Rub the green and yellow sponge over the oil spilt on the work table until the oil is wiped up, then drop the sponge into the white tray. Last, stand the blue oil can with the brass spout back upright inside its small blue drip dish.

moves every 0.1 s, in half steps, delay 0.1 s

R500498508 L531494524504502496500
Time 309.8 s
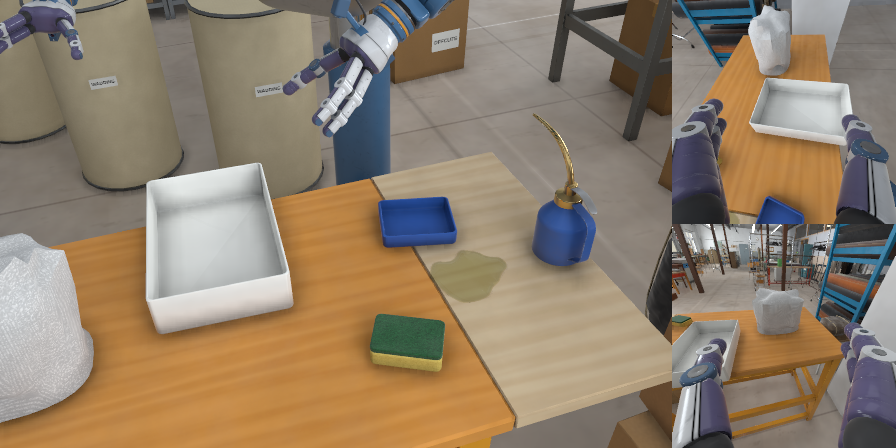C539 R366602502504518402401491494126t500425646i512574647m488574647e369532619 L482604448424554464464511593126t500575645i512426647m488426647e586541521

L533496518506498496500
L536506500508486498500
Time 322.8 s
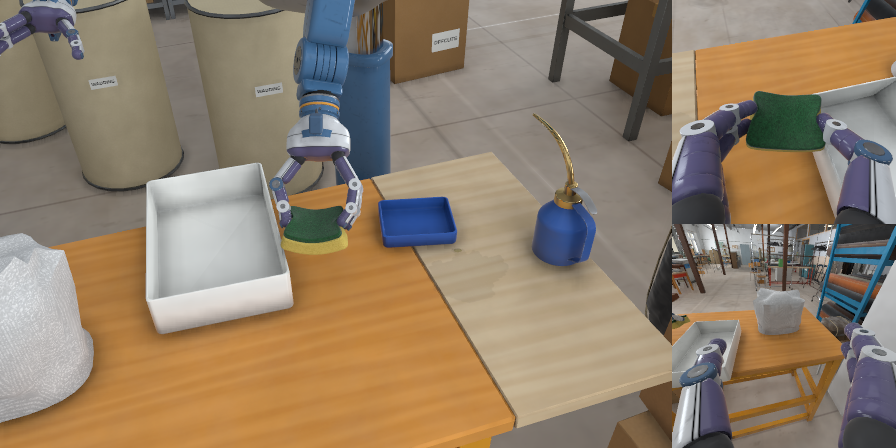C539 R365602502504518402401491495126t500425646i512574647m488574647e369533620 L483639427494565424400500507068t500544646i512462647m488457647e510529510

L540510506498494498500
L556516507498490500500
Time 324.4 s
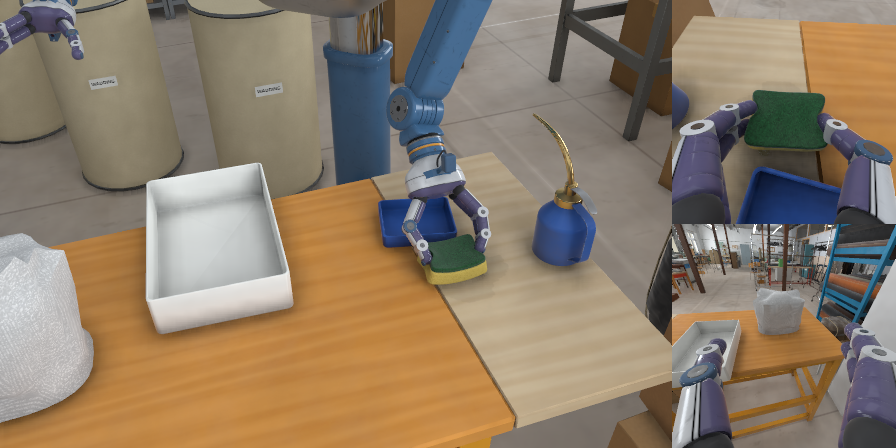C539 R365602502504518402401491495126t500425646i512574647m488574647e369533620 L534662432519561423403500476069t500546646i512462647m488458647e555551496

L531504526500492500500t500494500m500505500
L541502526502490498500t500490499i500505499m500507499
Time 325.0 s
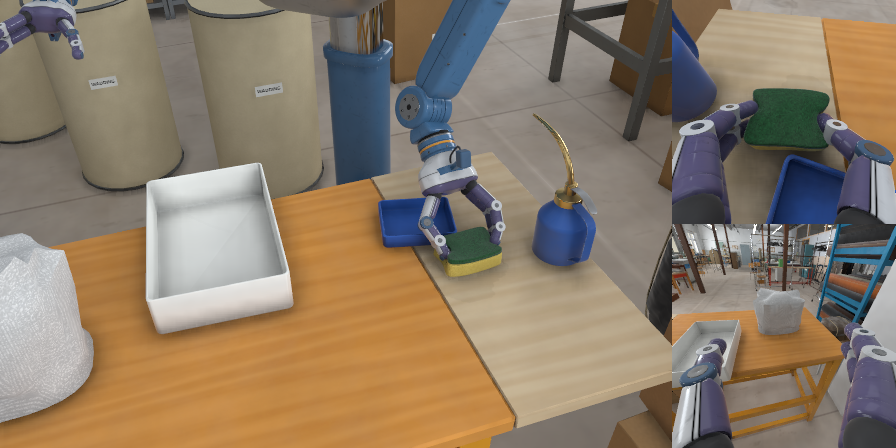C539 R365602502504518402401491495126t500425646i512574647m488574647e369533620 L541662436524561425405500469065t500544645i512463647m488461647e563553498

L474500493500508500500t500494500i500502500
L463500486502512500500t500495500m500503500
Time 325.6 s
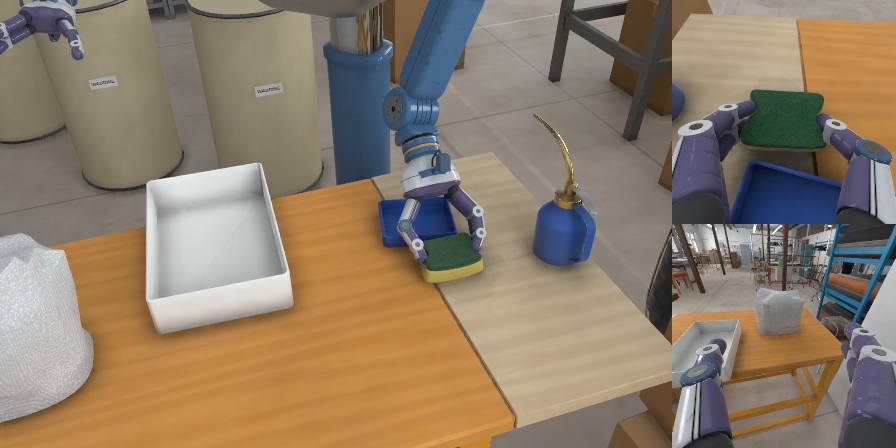C539 R365603502504518402401491495126t500425646i512574647m488574647e369533620 L530658432518562423403500477067t500544645i512462647m488458647e552549496

L466446496m500505500
L442446497502504500500
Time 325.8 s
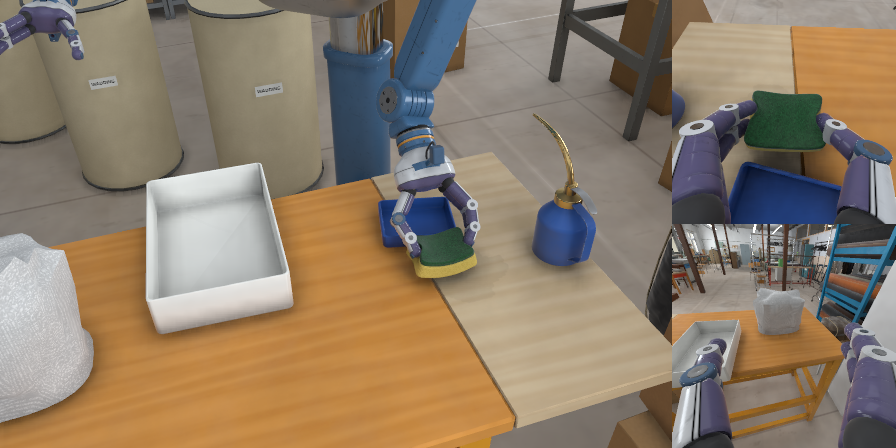C539 R365602502504518402401491495126t500425646i512574647m488574647e369533620 L525653431517562423402500478067t500544645i512462647m488458647e548544497

L422452496502510500500t500496500
L410458498502512500500
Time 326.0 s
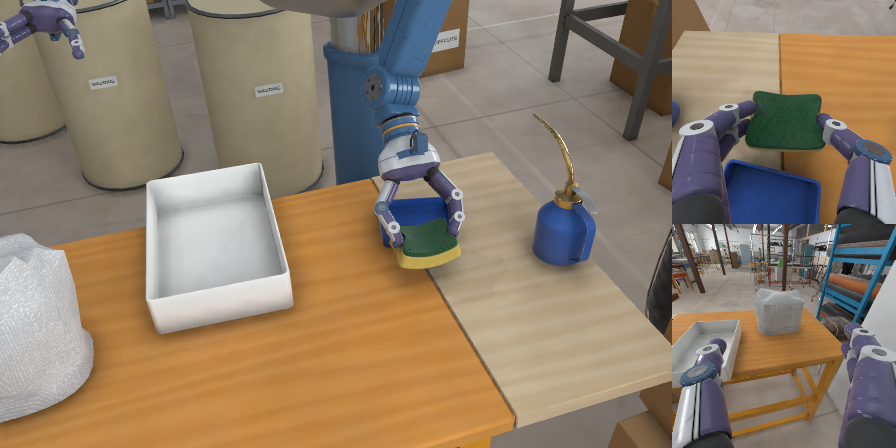C539 R365602502504518402401491495126t500425646i512574647m488574647e369533620 L518649430515562423402500481067t500544646i512462647m488458647e538538499

L404462497504512500500
L402466497504512500500
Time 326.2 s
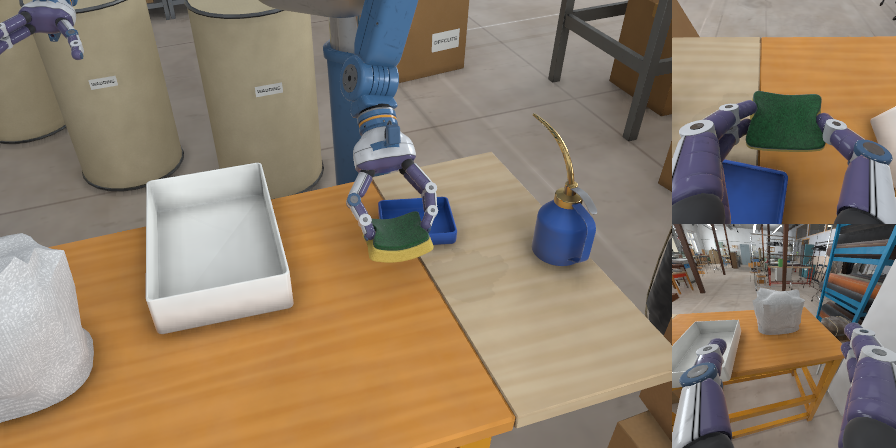C539 R365603502504518402401491495126t500425646i512574647m488574647e369533620 L507645430512563424401500485068t500544646i512462647m488458647e525533503

L404470497502512500500
L404474497502516502500
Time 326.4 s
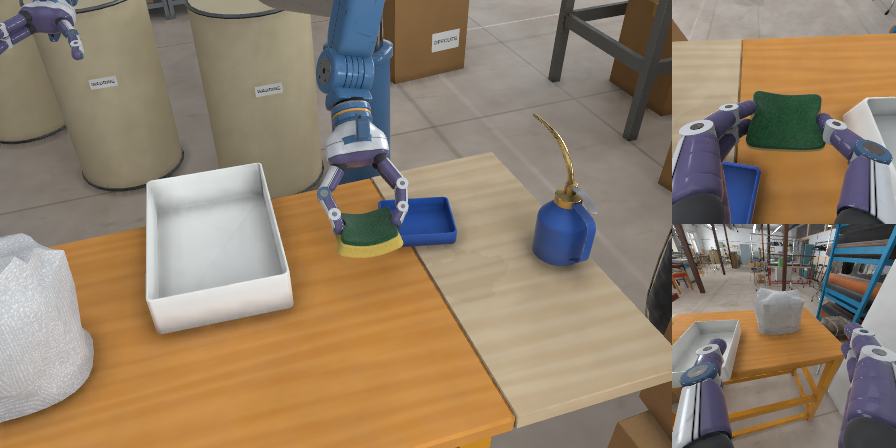C539 R365602502504518402401491495126t500425646i512574647m488574647e369533620 L496642429509564424401501489068t500544646i512462647m488458647e514530507

L408478498502520502500
L418482498500518500500
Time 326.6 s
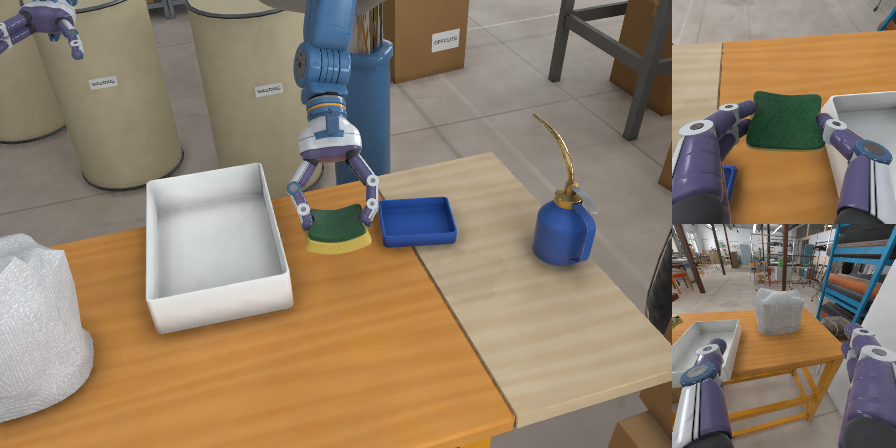C539 R365602502504518402401491495126t500425646i512574647m488574647e369533620 L485640429503565424400500496068t500544646i512462647m488458647e505530511

L432488499500516500500
L450492500500514500500
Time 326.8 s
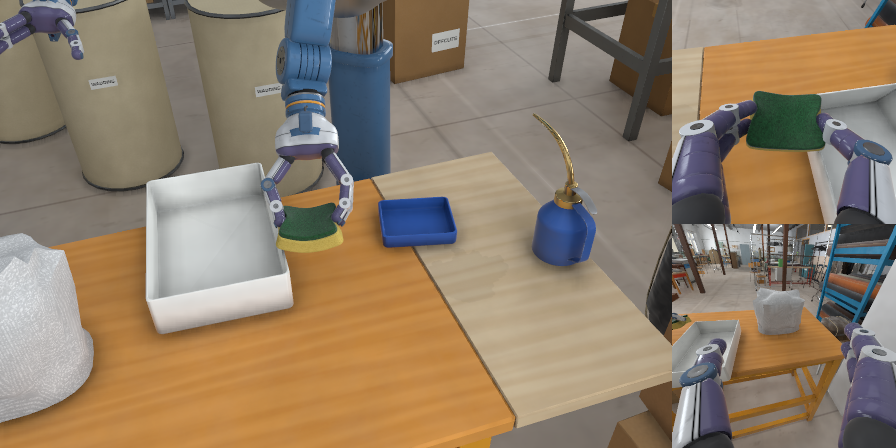C539 R365602502504518402401491495126t500425646i512574647m488574647e369533620 L477638428499565424400501501068t500544646i512462647m488458647e500530514

L466494502500510502500
L482496503500506502500
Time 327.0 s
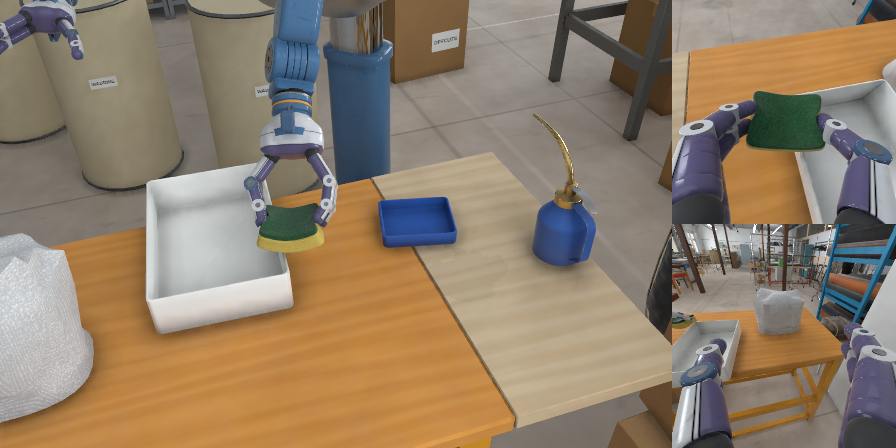C539 R365602502504518402401491495126t500425646i512574647m488574647e369533620 L473638428496565424400500505068t500544646i512462647m488458647e497530515

L494498504
L502498504500502500500
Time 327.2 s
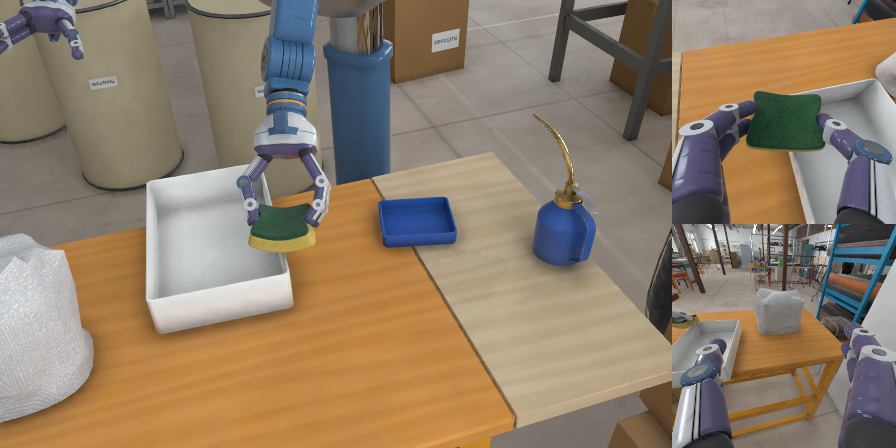C539 R365602502504518402401491495126t500425646i512574647m488574647e369533620 L471638428495565424400500506068t500544646i512462647m488458647e497530515

hold
hold
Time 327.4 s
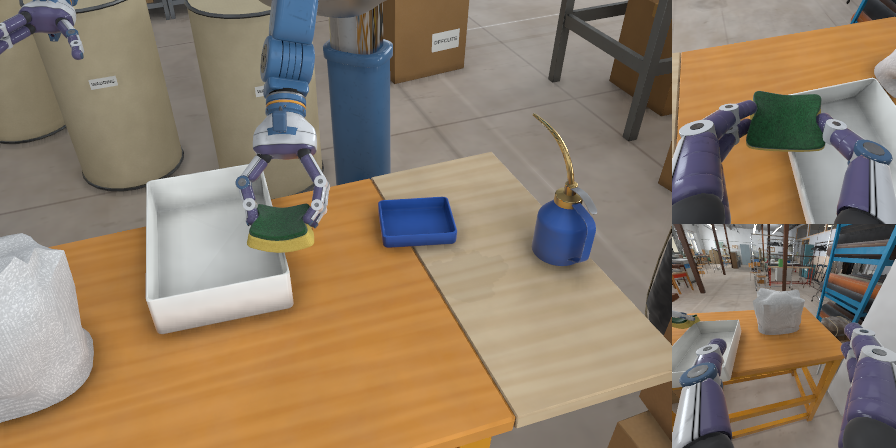C539 R365602502504518402401491495126t500425646i512574647m488574647e369533620 L471638428495565424400500507068t500544646i512462647m488458647e497530515

hold
L490500506498502500500
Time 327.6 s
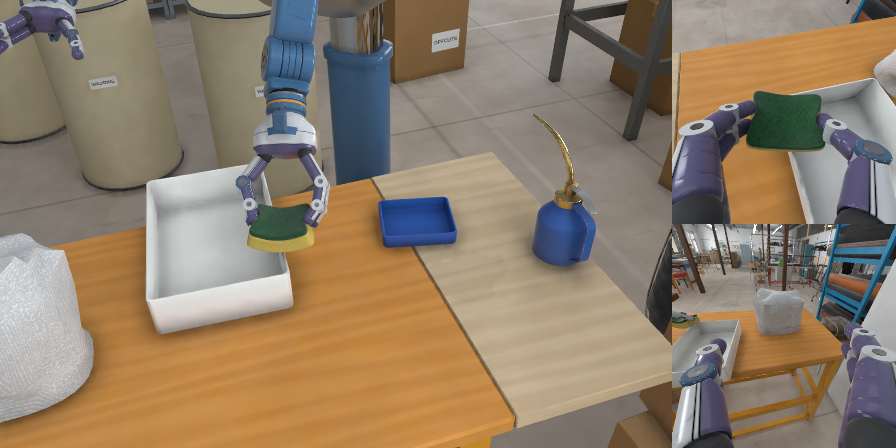C539 R365602502504518402401491495126t500425646i512574647m488574647e369533620 L471638428495565424400500507068t500544646i512462647m488458647e497530515

L472500505498504500500
L456498504498506500500
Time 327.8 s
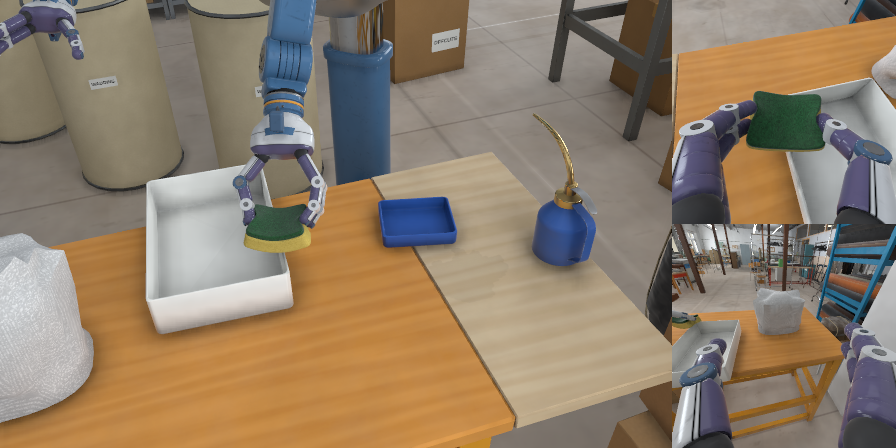C539 R365602502504518402401491495126t500425646i512574647m488574647e369533620 L468638427494564424400500508068t500544646i512462647m488458647e494531516

L444498503498508500500
L434498505498510500500
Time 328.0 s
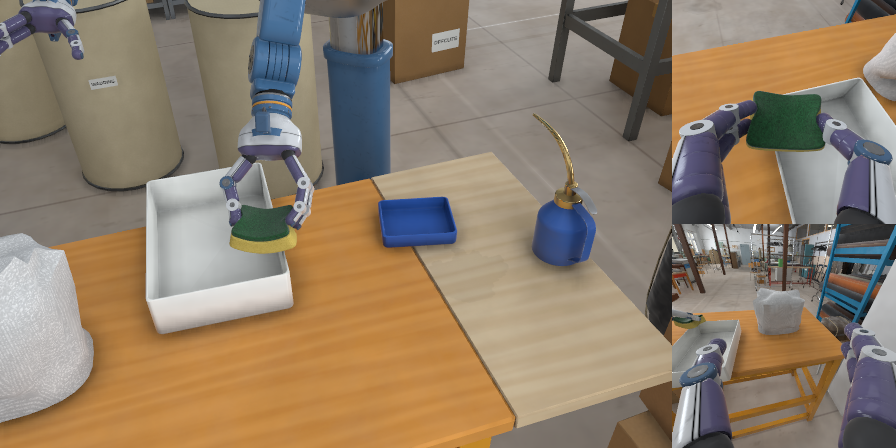C539 R365602502504518402401491495126t500425646i512574647m488574647e369533620 L461637427492564423401501511068t500544646i512462647m488458647e490533518

L426502504498510502500
L426520504496512502500
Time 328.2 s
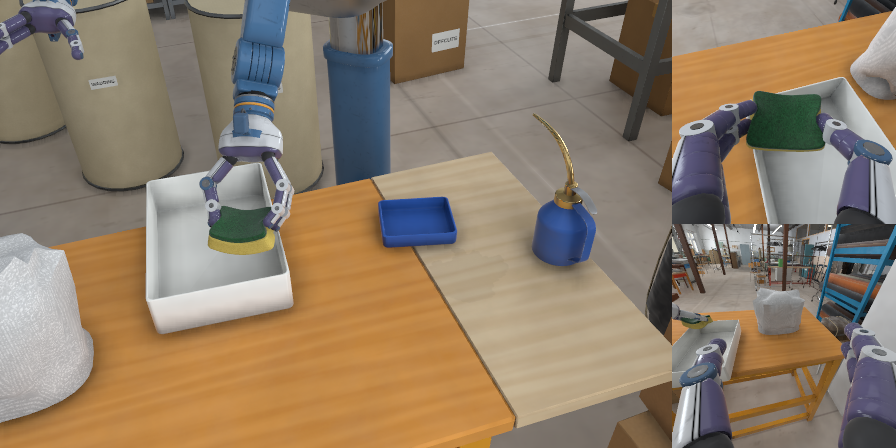C539 R365602502504518402401491495126t500425646i512574647m488574647e369533620 L453638427489563423401500514068t500544646i512462647m488458647e486536520

L438542505496512502500
L464556504
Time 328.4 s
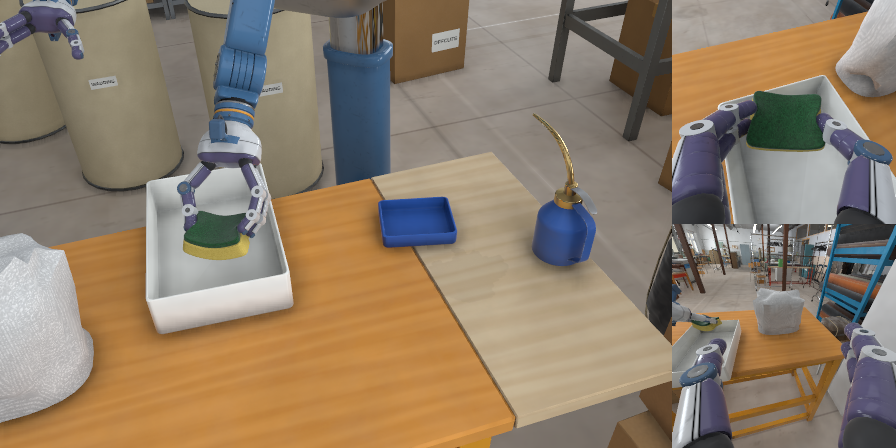C539 R365602502504518402401491495126t500425646i512574647m488574647e369533620 L444643427485562423402500519068t500544646i512462647m488458647e481541520

L490564506
L502560506
